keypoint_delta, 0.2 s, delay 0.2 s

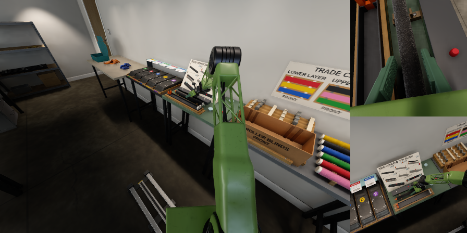R 133 617 1089, -51 67 53, 72 0 69, 45. Base. Camera 1558, 0 63 77, 100 0 0

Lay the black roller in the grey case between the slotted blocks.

R500507499509500509491500491 B500500500
